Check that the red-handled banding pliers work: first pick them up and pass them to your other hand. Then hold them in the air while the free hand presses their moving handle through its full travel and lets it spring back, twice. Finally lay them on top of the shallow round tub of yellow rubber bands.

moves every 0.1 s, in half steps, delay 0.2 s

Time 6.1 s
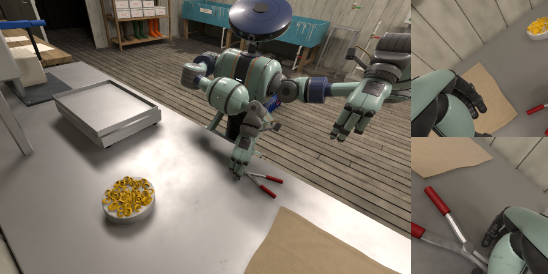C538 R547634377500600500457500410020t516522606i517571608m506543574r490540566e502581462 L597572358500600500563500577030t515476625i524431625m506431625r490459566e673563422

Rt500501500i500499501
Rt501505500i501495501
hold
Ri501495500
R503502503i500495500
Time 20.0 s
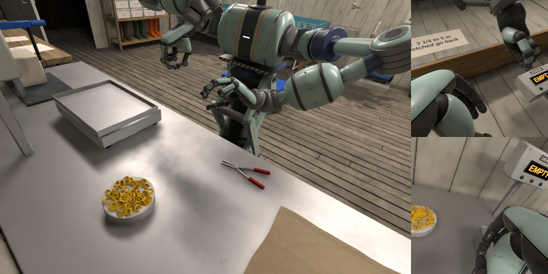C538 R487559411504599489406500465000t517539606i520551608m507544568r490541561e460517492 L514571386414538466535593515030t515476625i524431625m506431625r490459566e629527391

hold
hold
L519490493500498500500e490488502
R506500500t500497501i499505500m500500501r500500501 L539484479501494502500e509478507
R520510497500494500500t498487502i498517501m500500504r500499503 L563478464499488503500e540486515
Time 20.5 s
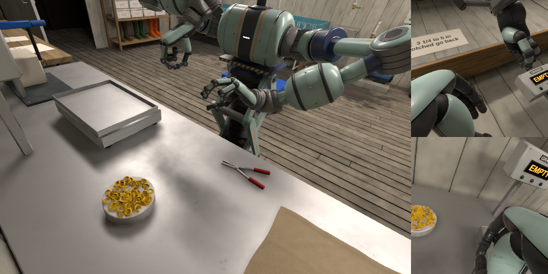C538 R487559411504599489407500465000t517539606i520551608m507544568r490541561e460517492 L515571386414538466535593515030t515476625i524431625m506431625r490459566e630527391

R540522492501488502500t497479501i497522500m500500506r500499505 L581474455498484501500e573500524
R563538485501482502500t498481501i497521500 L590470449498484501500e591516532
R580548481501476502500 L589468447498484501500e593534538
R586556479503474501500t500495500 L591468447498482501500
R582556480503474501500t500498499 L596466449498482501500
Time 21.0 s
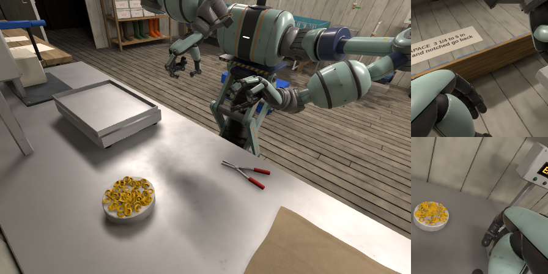C538 R496566408504599490411499455024t515519607i517574608m507544574r490540566e463519488 L533565375418536456532593518030t515476625i524431625m506431625r490459566e648526398

R572546482501476502500 L586470457499484503500
R563540485500480500500t501500500 L572474464501488502500e551614551
R557536487500482500500t501500500 L565476469500490500500e525580540
R565544484500480500500 L571478467500488500500
R576550480501476502500e533562464 L577468460499486503500
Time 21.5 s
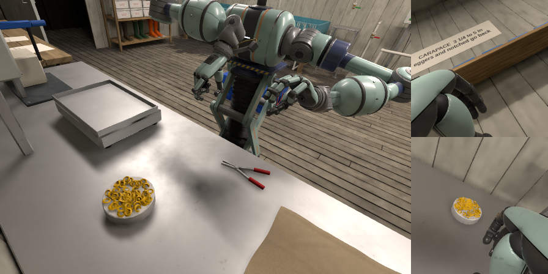C538 R515579402504600493422499437029t515517607i516577608m507544574r490540566e472525478 L553559362424535445528594521030t515476625i524431625m506431625r490459566e675558417

R583554477501474502500e539570462 L585466453499484503500
R588556478501472502500e544572464 L586468451498484501500
R586554479501472502500e544570471 L571472461498486501500
R582556480503474501500e548566474 L550480475501490502500
R581556478501474502500e555562475 L529486487
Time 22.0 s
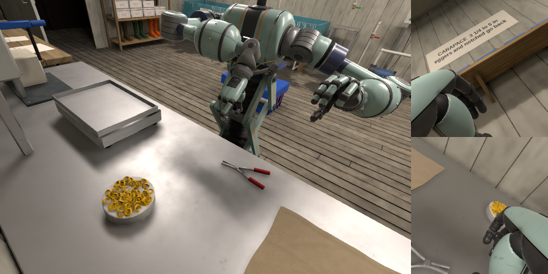C538 R536593396504600495439499421029t516517607i516577608m507544574r490540566e482538469 L573552349432534435525594523030t515476625i524431625m506431625r490459566e682570430

R578554475500474500500e554562480
R560564471500480500500e548564486
R533566462500486500500e537572497
R510558464e530562500
R496548472e520542501
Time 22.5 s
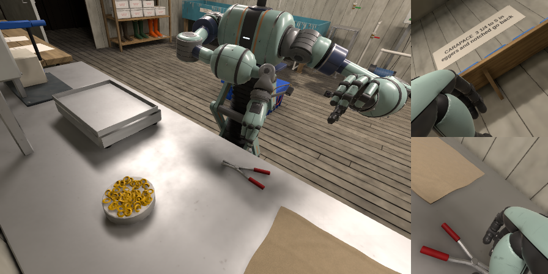C538 R554610388503600498457500410029t516517607i516577608m507544574r490540566e497553463 L578550345434534433524594525030t515476625i524431625m506431625r490459566e683571432

R492526484e509520501
Re503512501
hold
hold
hold
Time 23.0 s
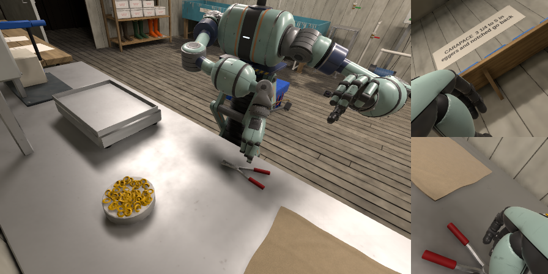C538 R554618382504600498459500409029t516517607i516577608m507544574r490540566e502562463 L578550345434534433524594524030t515476625i524431625m506431625r490459566e683571433

hold
L501494504
hold
hold
L501496504
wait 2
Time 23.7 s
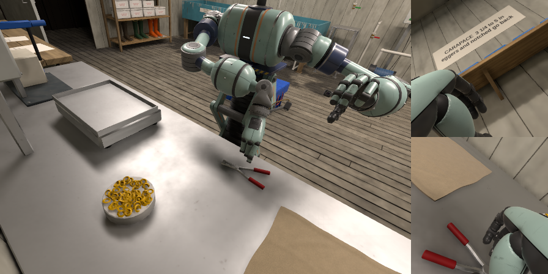C538 R554618383504600498459500409029t516517607i516577608m507544574r490540566e502562463 L578550345434534433524594524030t515476625i524431625m506431625r490459566e683570432

R494512496
R489526489
R483538483e508532505
R480544480e514548508
R484544487e514544508
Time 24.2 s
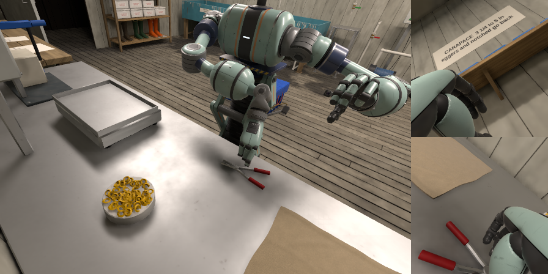C538 R552622381504600498459500409029t516517607i516577608m507544574r490540566e502563463 L578550345434534433524594524030t515476625i524431625m506431625r490459566e683570432

R492536496498500501500
R498526501
R501524502
R503520503
R501514504
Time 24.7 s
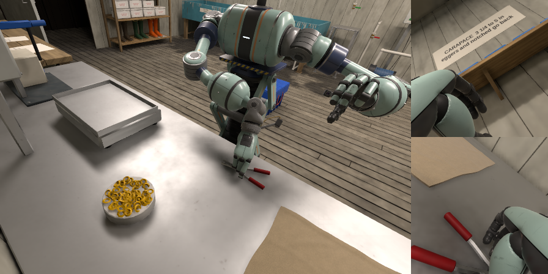C538 R549632377504600498459499409029t516517607i516577608m507544574r490540566e504571464 L578550345434534433524594524030t515476625i524431625m506431625r490459566e683570432

hold
hold
Rt501504500i501496500
Rt501506500i501495500
hold
Rt500499500i500499500
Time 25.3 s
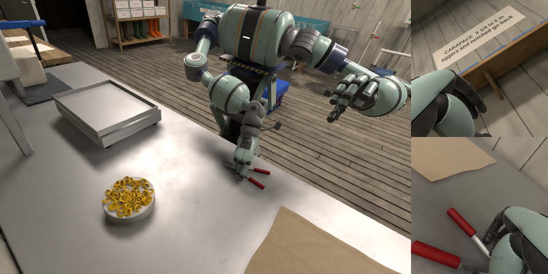C538 R549634378504600498459499409028t516517607i516577608m507544574r490540566e505573465 L578550345434534433524594524030t515476625i524431625m506431625r490459566e683570432

Rt500503499i500495498m500500499r500500499
Rt500508498i501491497m500500497r500500497
Rt501512497i502488496
Ri502490497m500500497r500500497
Rt501510498m500500497r500500497
R501500504t500506499i500494499m500500497
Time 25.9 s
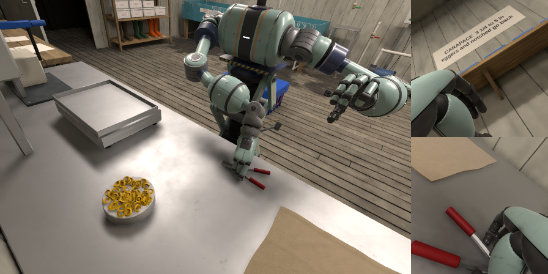C538 R549635378504600498459499409023t516520606i517573607m507544572r490541563e505573465 L578550345434534433524594524030t515476625i524431625m506431625r490459566e683570432

Rt500504499i500496499m500500497r500500497
Rt500505499i500494499m500500497r500501497
Rt501507498i501493498m500500497
Rt501508498i502491497m500500497r500501497
Rt501509498i502490497m500500497r500501498
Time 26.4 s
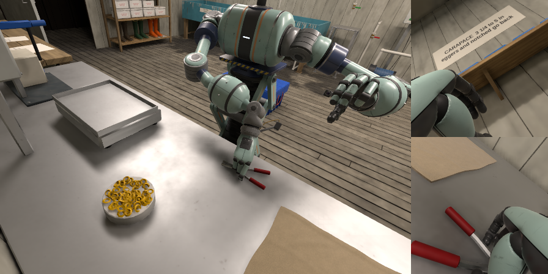C538 R549635378504600498459499409022t516521606i517573607m507544567r490541559e505573465 L578550345434534433524594524030t515476625i524431625m506431625r490459566e683570432

Rt501511497i502489496
R501498504m500501498r500501499
R501496504t501512497i502488496
Rt500510498i501490498
Rt500506499i500494499 L502496506
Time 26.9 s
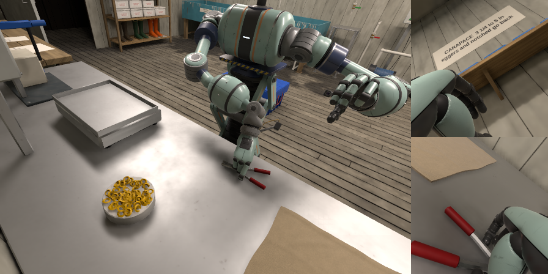C538 R549635378504600498459499409022t517521606i517572607m507544563r490542556e504573465 L578550345434534433524594524030t515476625i524431625m506431625r490459566e683570432

Rt500505499i500495499
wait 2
Rt500503499i500497499
Rt500500499i500499500
Rt500499500i500501500
hold
Rt500499500i500501500
Rt500498500i500501500
R496498506t499498500i500501500
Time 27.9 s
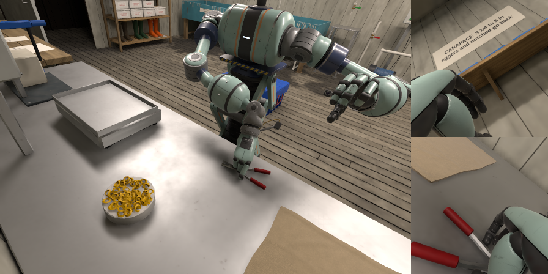C538 R549634378504600498459499409024t516520607i516574607m507545563r490543556e504573465 L578550345434534433524594524030t515476625i524431625m506431625r490459566e683570432

R485498510500502500500i500501500
R475498514t500501500i500499500m500498512r500497510
R471498515501502502500t501504499i500496499m500498510r500498509
R477500513t501503500i500497500m499499510r500498509
Rt501500500i500499500r500500503
Rt500503499i500497499m500501500r500500501
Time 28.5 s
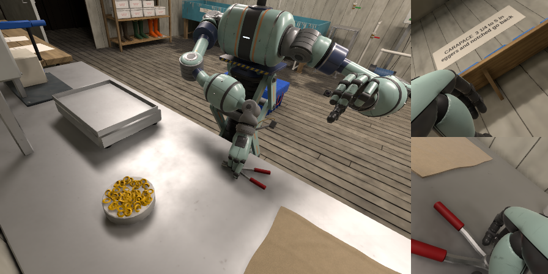C538 R545634380503600498458499409024t516519606i516574607m507543571r490540563e500572466 L578550345434534433524594524030t515476625i524431625m506431625r490459566e683570432

R503500503t500499500i500499500m500501500
Rt500503500i500496500
Rt501504501i500496501m500500501
hold
Ri501496500
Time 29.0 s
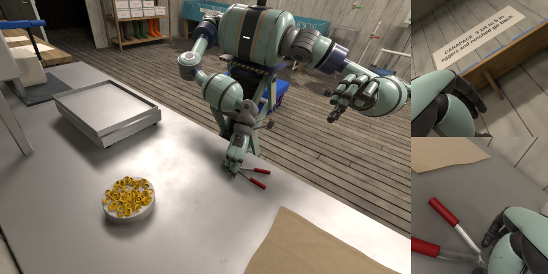C538 R543635380503600498458499409020t516522606i517570607m506544574r490540566e498572466 L578550345434534433524594524030t515476625i524431625m506431625r490459566e683570432

Rt501503500i501495500
hold
Rt500503500i500495500
Rt500500499i500499500
Rt500505498i501495498m500500498r500500498
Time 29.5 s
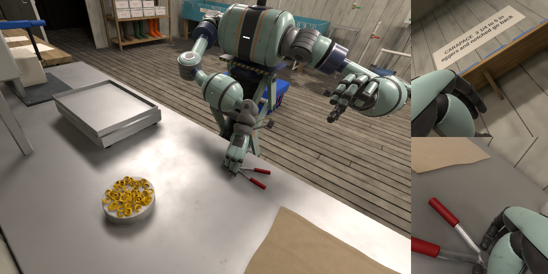C538 R543635380503600498458499409012t517527606i518564608m506544574r490540566e498572466 L578550345434534433524594524030t515476625i524431625m506431625r490459566e683570432

Rt501509496i502492495m500500497r500500497
Rt501507498i501494497m500500497
R501498504t500504499i500495498m500500497r500500497
Ri500495499m500500497r500500497
Rm500500497
Rm500500497r500500497
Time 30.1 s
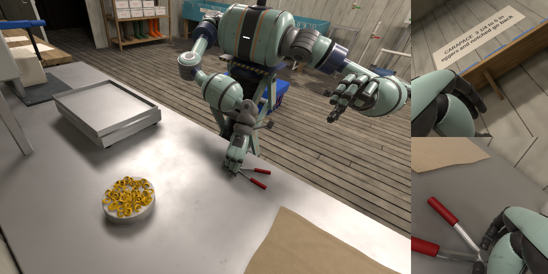C538 R543635380503600498458499409008t518529606i518562607m506544571r490540563e498572466 L578550345434534433524594524030t515476625i524431625m506431625r490459566e683570432

hold
Rm500500497r500501497
R501498502
R501494504i501494497m500500497r500501498
R501488504
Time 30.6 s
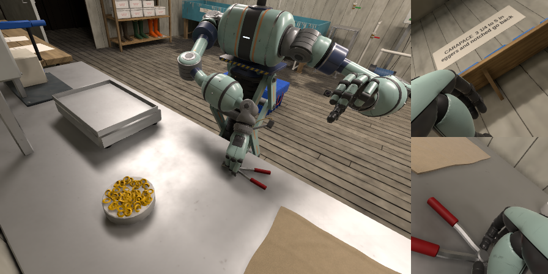C538 R543634380503600498458499409008t517530606i518563608m506544567r490540559e498572466 L578550345434534433524594524030t515476625i524431625m506431625r490459566e683570432

R501484504
R501480502t500504498i501493498m500501499r500502499
R503478503
R503476503
R501474504t500506497i501492497
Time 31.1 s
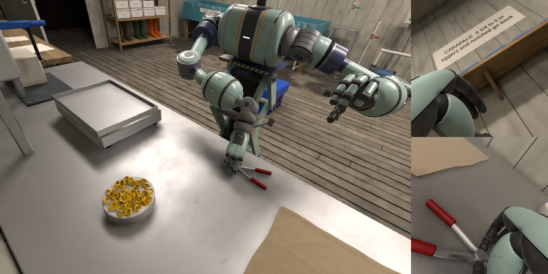C538 R543632380503600498458499409007t517530606i518561607m506544564r490542556e498571466 L578550345434534433524594524030t515476625i524431625m506431625r490459566e683570432

R501474504t501507496i502491495
R501474504t501508496i502490495
R501478504t501510495i502489494
Rt500511494i502488493
hold
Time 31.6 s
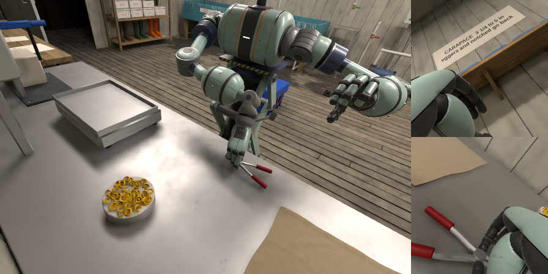C538 R543626380503600498458499409007t518531607i518561608m506545563r490543556e497568465 L578550345434534433524594524030t515476625i524431625m506431625r490459566e683570432

hold
R492488507e496508501
R483478513
R478474515
R480474514
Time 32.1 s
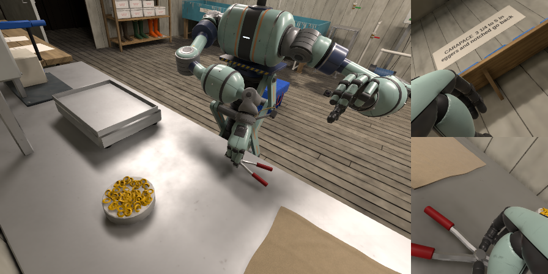C538 R543624381503600498458499409007t517531607i518561608m506545563r490543556e496567465 L578550345434534433524594524030t515476625i524431625m506431625r490459566e683570432

R487484511
R498492505
hold
hold
R485496512499506498500
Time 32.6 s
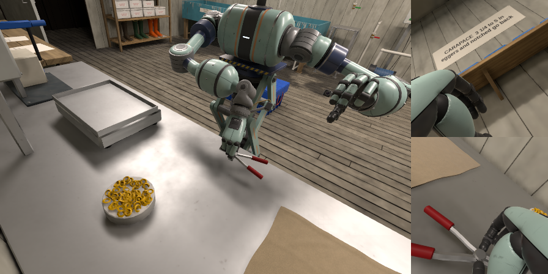C538 R538620383503600498458499409007t517531607i518561608m506545563r490543556e490565467 L578550345434534433524594524030t515476625i524431625m506431625r490459566e683570432

R467492521497512497500
R447490530497520497500
R436488539495524498500
R429486544495526498500
R429486544494528496500e447512535
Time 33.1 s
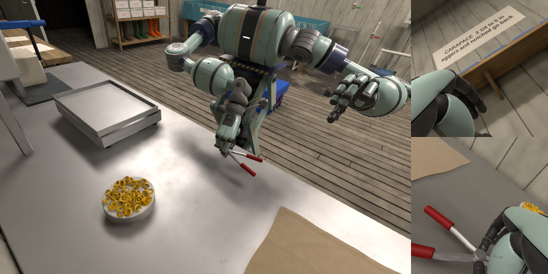C538 R532619386504600496450499413007t517531607i518561608m506545563r490543556e485565470 L578550345434534433524594524030t515476625i524431625m506431625r490459566e683570432

R428486542494528496500e450516538
R429488544495528498500e454510536
R428486542495528498500
R430486541495528498500
R428486542495526498500
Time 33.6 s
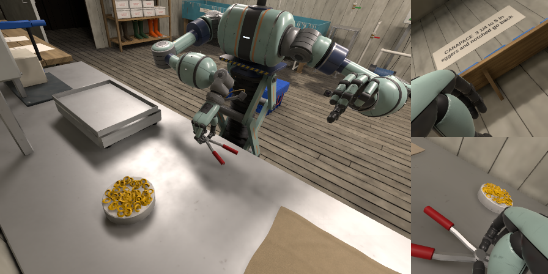C538 R513615397505599489430496429007t517531607i518561608m506545563r490543556e470567479 L578550345434534433524594524030t515476625i524431625m506431625r490459566e683570432

R432488540494526496500
R444490534497522497500
R460492526497516499500
R482494513
R496496506500502500500
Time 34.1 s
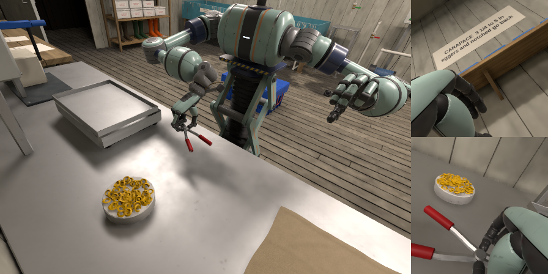C538 R494613406505598483415495447007t517531607i518561608m506545563r490543556e458567490 L578550345434534433524594524030t515476625i524431625m506431625r490459566e683570432

hold
hold
hold
hold
R498478505498502501500 L485504518
R492452507497504499500e493468498 L465510532500502500500
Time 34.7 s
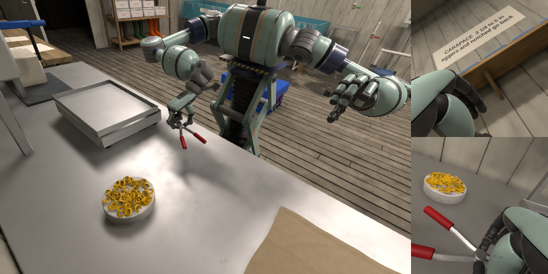C538 R491612408504598482413495450007t517531607i518561608m506545563r490543556e457566492 L578550345434534433524594524030t515476625i524431625m506431625r490459566e683570432

R487424511497506499500e487446500 L441518548500504500500
R482408513499508498500 L426524560500506500500
R480400514499508498500 L421526564500508500500
R482402513497508499500e489430506 L425526562501508502500e454396411
R483404513497508499500e492428507 L432524558500506500500e434354399
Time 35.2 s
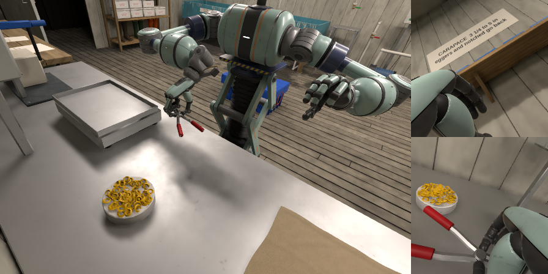C538 R488598409504598481411495454007t517531607i518561608m506545563r490543556e454557492 L566554354432534435525594524030t515476625i524431625m506431625r490459566e681567427

R483412513499506498500e496442508 L435522554500506500500e409336393
R483412513499506498500e499436509 L430524554500506500500
R482406513497508499500e500430513 L419530558502508499500
R482408513497508499500e503430514 L414530562501508497500e328406413
R487426511500506500500e505444513 L415532564499506498500e319432427
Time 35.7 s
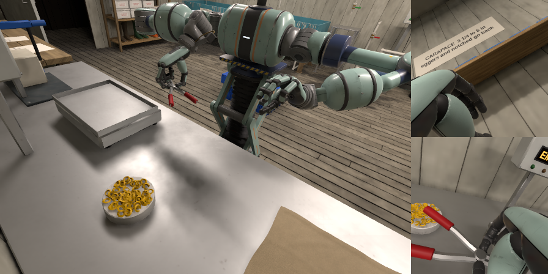C538 R484576412504598479409495459007t517531607i518561608m506545563r490543556e452538495 L548560367429533438525594522030t515476625i524431625m506431625r490459566e665539406

R492450507500504500500e506468504 L417528563500506500500e313450446
R498478505 L415530564500506500500e328480462
L422526559500506500500e357504477
L441522548500506500500e390510490
L464510530e420498498
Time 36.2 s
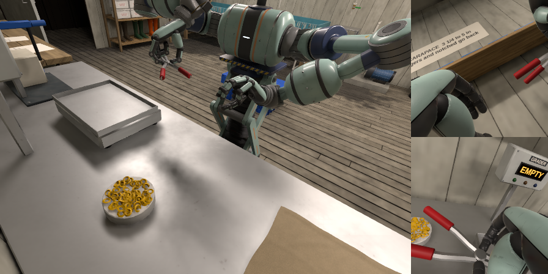C538 R480558414503598478407495465007t517531607i518561608m506545563r490543556e452524499 L522569384425534444527594521030t515476625i524431625m506431625r490459566e624524391

L487502516
L498498507
hold
hold
hold
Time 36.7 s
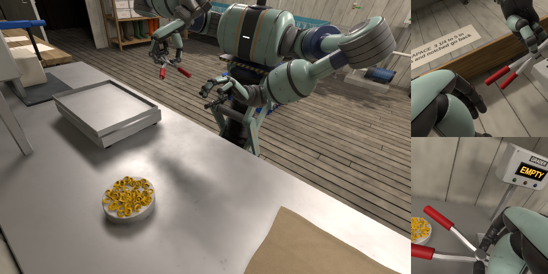C538 R479558414503598478407495465007t517531607i518561608m506545563r490543556e452524499 L513573391423534446527594520030t515476625i524431625m506431625r490459566e607524389

L496486508t500498500i500502500m500501500
L489472515t500496499r500500499
L481456522t500493498i500503499m500503499r500500497
L476444526498500501500t500499500i500501500m500501500r500501500
L472438528r500500501
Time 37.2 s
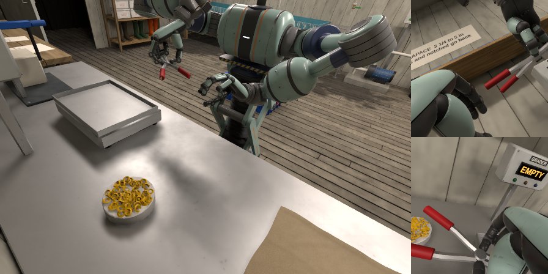C538 R480558414503598478407495465007t517531607i518561608m506545563r490543556e452524499 L512570392423534446527594520028t515474624i524432625m506432625r490459566e607523390

L471440526e489488506
L473454519499502503500e490500502
L476470509
L478488498
L478502491
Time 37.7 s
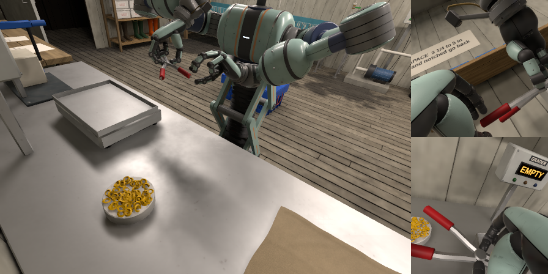C538 R479558414503598478407495465007t517531607i518561608m506545563r490543556e452525499 L504556397423533446527594519026t515473624i524433625m506433625r490460566e605517392

L481506490
L489504493
hold
hold
L501498504
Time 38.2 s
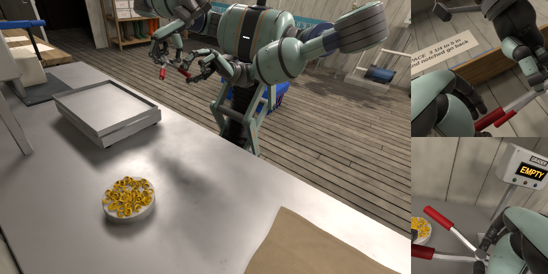C538 R479558414503598478407495465007t517531607i518561608m506545563r490543556e452524499 L498556395422532446526595519026t515473624i524433625m506433625r490459566e602517392

Lt500496500i500504500m500503500
Lt500495500i500505500m500505500
Lt500495500i500505500m500505500
Lt500495500i500505500m500505500
Lt500496500i500505500m500505500
Lt500496500i500506500m500505500
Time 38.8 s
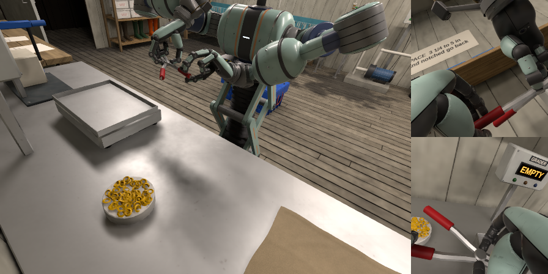C538 R479558414503598478407495465007t517531607i518561608m506545563r490543556e452524499 L498556395422532446526595519017t515469624i524437626m506437625r490459566e602517392

Lt499500500i500501500m500505500
Lt500497499i500502499m500501499
Lt501492497i499503498m500502498r500500498
Lr500500497
Lt500493498i499504499
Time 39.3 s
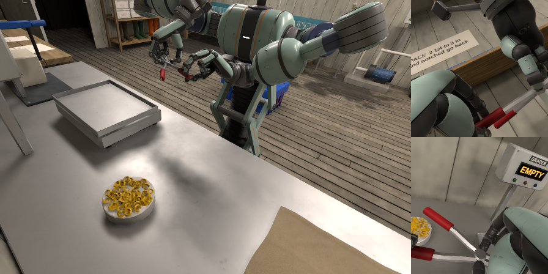C538 R480558414503598478407495465007t517531607i518561608m506545563r490543556e452524499 L498556395422532446526595519011t515468625i524441626m507442626r490459566e602517392

Rt502510494 Lr500500497
Lr500500497
hold
Lr500499497
hold
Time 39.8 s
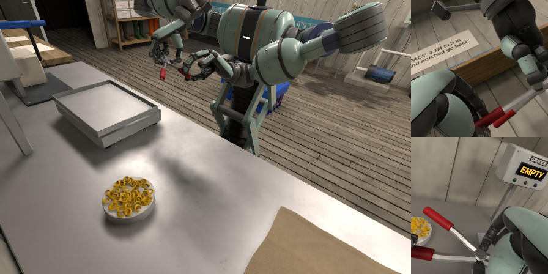C538 R480558414503598478407495465007t517531607i518561608m506545563r490543556e452524499 L498556395422532446526595519010t515466624i524441626m507441625r490459562e602517392

hold
L504500505
hold
hold
hold
Lt501486496i499508498m499507498
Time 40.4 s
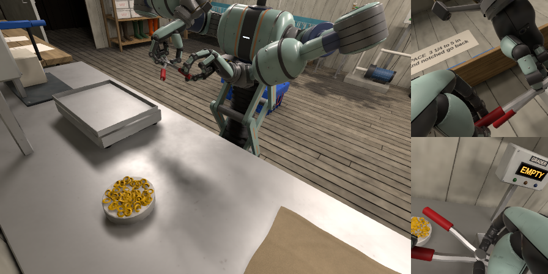C538 R480558414503598478407495464007t517531607i518561608m506545563r490543556e452524499 L498556395422532446526595519010t515466624i524441626m507441625r490458559e602517392

Lt503475491i498513495m499512495
Lt504467485i497518492m499516492r500499499
Lr500499498
hold
Li496517493r499499498
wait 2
Lt501483494i497509497m498508497
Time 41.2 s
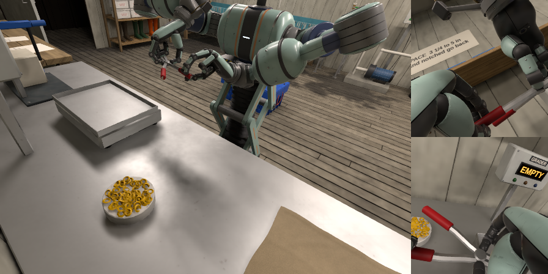C538 R479558414503598478407495465007t517531607i518561608m506545563r490543556e452524499 L498556395422532446526595519007t516464624i525442625m509442625r490457557e602517392

Lt500501500i500501500m500501500r501501501
Li500499500m500499500
hold
Lt500500499i500499499m500499499
hold
Lt500504500i500495500m500495500
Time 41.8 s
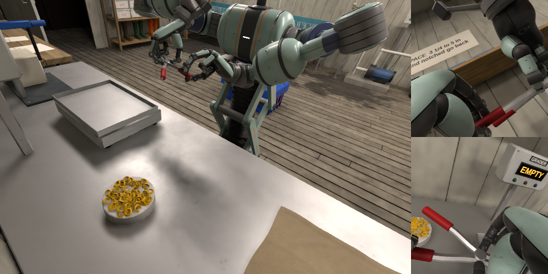C538 R480558414503598478407495465007t517531607i518561608m506545563r490543556e452524499 L498556395422532446526595519012t516467624i525440626m509441625r490458557e602517392

Lt500504500i499495500r500501504
Lm498496500r500501505
Lt499501500i499499500m498499500r500501505
L503498503i499501500r500501505
L506496504
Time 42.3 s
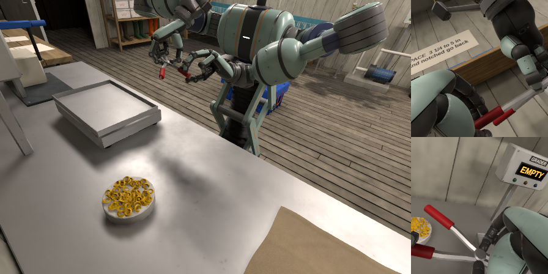C538 R480558414503598478407495465006t517531607i518561608m506545563r490543556e452524499 L498556395422532446526595519020t516471624i524435625m508436625r490459560e602517392

Lr500501503
L504498505
Lt500499500i500501500m499501500
Lt500496500i500504500m499505500
hold
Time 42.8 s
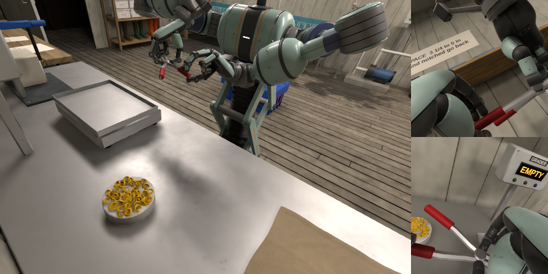C538 R480558414503598478407495465006t517531607i518561608m506545563r490543556e452524499 L499556395422532446526595519020t515471624i523436625m507436625r490460566e602517392

Lt500496500i500505500m500505500
Lt500496500i500505500m500505500
Li500505500m500505500
Lt500500499i500501500m500501500
Lt500495499i499502499m500501499r500500499
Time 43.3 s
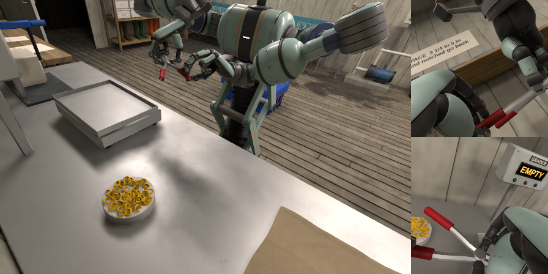C538 R480558414503598478407495465007t517531607i518561608m506545563r490543556e452524499 L499556395422532446526595519010t515467624i524441626m506442626r490460566e602517392

Lt501494498r500500497
Lt501493499i499503499m500502499
Li500504499m500503499r500500497
Lt500495499r500500497
hold
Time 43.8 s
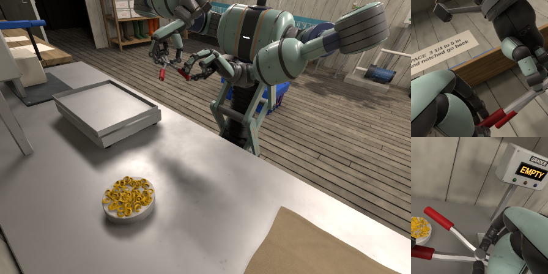C538 R480558414503598478407495465007t517531607i518561608m506545563r490543556e452524499 L499556395422532446526595519009t515465624i523441626m506442625r490460563e602517392

Lt500496499i499503499m500502499
Lt500499500i500501500m500501500r500500501
Lt500502501i500498501m500498501
Lt500503501m500497501
Lt500503500i500497500m500497500r500500501
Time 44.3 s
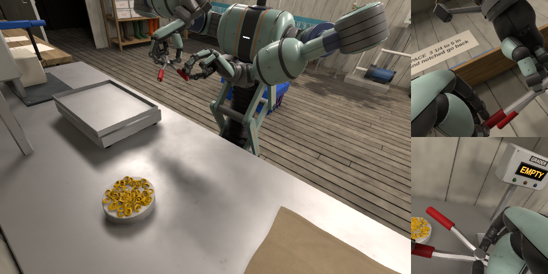C538 R479558414503598478407495465007t518531607i518561608m506545563r490543556e452524499 L499556396422532446526595519005t515463624i524443626m506444625r490460561e602517392

Lt500503500m500497500
Lt500504500i500496500m500496500
Lt500504500i500495500m500496500
Li500497500
hold
